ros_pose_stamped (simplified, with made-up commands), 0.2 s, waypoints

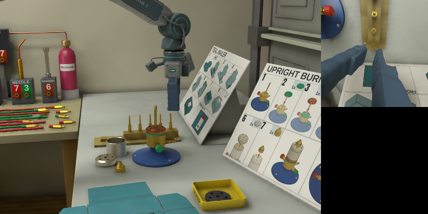R 765 -33 102, 0 0 -100, 63 78 0, 16. Base. Camera 97 -1012 427, 52 82 -26, 84 -54 -1
pose: {position: {x: 0.7653, y: -0.0330, z: 0.1018}, orientation: {x: -0.335, y: -0.942, z: 0.001, w: 0.002}}
gripper: {position: 0.0165}
base: {forward: 0.0000, left: 0.0000, turn_left: 0.000}

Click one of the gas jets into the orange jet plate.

pose: {position: {x: 0.7650, y: -0.0331, z: 0.1003}, orientation: {x: -0.335, y: -0.942, z: 0.000, w: 0.000}}
base: {forward: 0.0001, left: 0.0000, turn_left: 0.000}
